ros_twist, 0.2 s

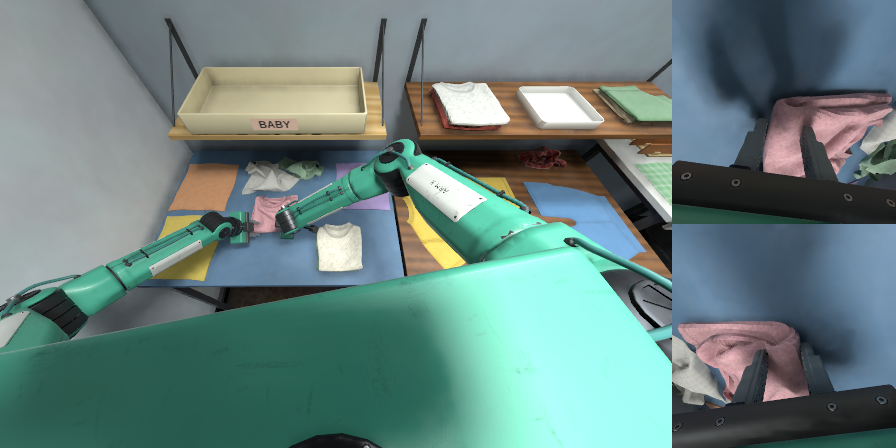R 592 100 24, 45 17 -88, -89 22 -41, 36. L 599 222 27, 37 -32 -87, 90 -11 43, 36. Base. Camera 121 -10 807, 49 -9 -87, -18 -98 0

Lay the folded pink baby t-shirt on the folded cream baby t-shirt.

right_twist: {linear: {x: -0.006, y: 0.000, z: -0.006}, angular: {x: 0.00, y: 0.00, z: 0.00}}
right_gripper: {position: 0.031}
left_twist: {linear: {x: -0.006, y: 0.001, z: -0.010}, angular: {x: 0.00, y: 0.00, z: 0.00}}
left_gripper: {position: 0.031}
cmd_vel: {linear: {x: 0.000, y: 0.000}, angular: {z: 0.00}}
